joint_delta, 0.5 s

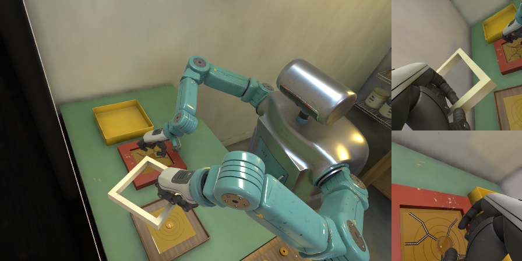R joints 119 32 -106 104 -117 89 -73, 600 -176 46, 0 0 -100, 83 -56 0, 22, tips 16 21 106, 17 73 107, 6 44 75. L joints 128 30 -75 57 105 -87 -17, 642 183 303, 0 0 -100, -64 77 0, 0, tips 18 -35 106, 18 -58 109, 6 -35 74. Torso joints 160. Base. Camera 764 431 782, -35 -64 -68, -93 34 16

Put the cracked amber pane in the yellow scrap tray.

R470494484496469482521498t500497500i501491500m500500500 L500500500501500501500500t502486491i504516489m500500500
